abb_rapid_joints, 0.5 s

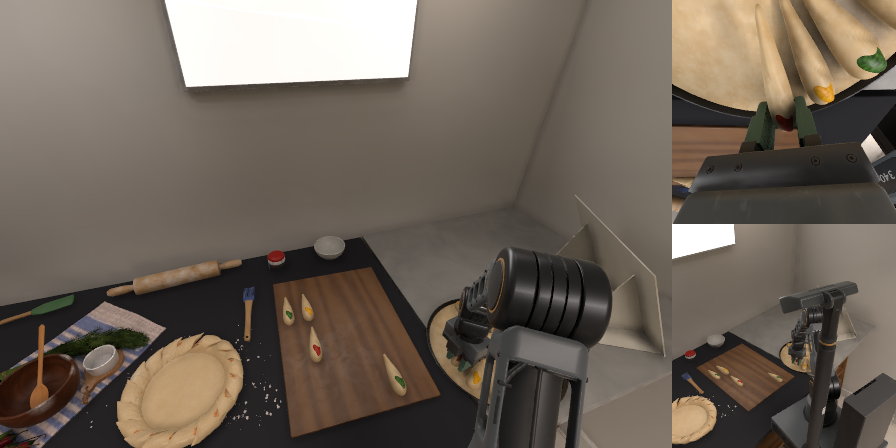R joints 26 35 109 0 37 41, 451 -190 51, -1 1 -100, -92 -38 0, 27. Torso joints 590. Base. Camera 29 159 739, 84 -8 -54, -9 -100 0
MoveAbsJ [26.0,35.0,109.0,0.3,36.6,41.2], vmax, fine, tool0;
g_MoveTo 27.3;
Set_torso [590.4];
Set_base [0.0,0.0,0.0];

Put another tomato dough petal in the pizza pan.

MoveAbsJ [26.1,38.7,108.9,0.8,32.6,40.7], vmax, fine, tool0;
g_MoveTo 34.3;
